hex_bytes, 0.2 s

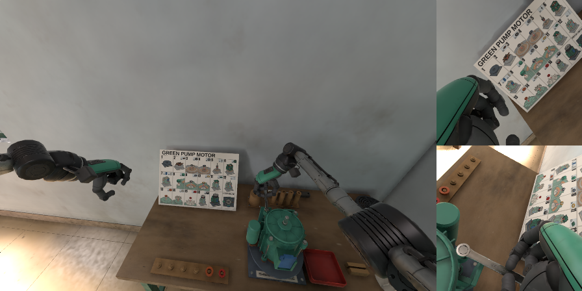R 194 542 434, 11 97 -22, -97 15 18, 0, tips 17 35 107, 19 55 109, 6 45 63, -10 43 56, -22 42 51. L -305 384 334, 0 100 0, -32 0 -95, 15, tips 17 -26 106, 18 -68 108, 6 -44 74, -10 -40 66, -21 -39 59. Base. Camera 755, 0 55 83, 100 0 0

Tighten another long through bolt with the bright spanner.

7F58088007F180F852FF9800800800800800800800800800800800800800800800800800800800800800D87800800800800800800800800800800800800800800800800800800
